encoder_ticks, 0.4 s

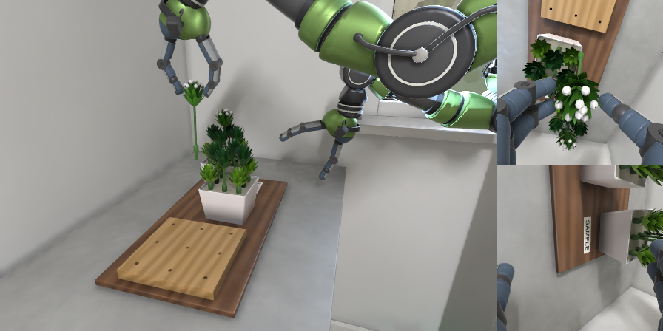R joints 6 -19 129 0 -106 0, 436 -257 945, 69 -7 -72, 71 -7 70, 126, tips 0 -75 146, 12 74 147, -12 74 147. L joints -28 46 78 -9 -83 -156, 683 -101 1140, 0 -14 -99, 100 -9 1, 41, tips 0 27 147, 12 -32 148, -12 -30 148. Torso joints 696. Base. Camera 539 500 1216, 5 -93 -37, -100 -6 0
2114,1835,3517,2049,842,2047,126,0,-75,146,12,74,147,-12,74,147,1729,2568,2935,1948,1101,269,41,0,27,147,12,-32,148,-12,-30,148,696,0,0,2048

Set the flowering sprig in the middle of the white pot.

2113,1836,3516,2049,841,2048,126,0,-75,146,12,74,147,-12,74,147,1652,2529,3015,1900,1046,323,26,0,21,146,12,-27,148,-12,-25,147,696,0,0,2048
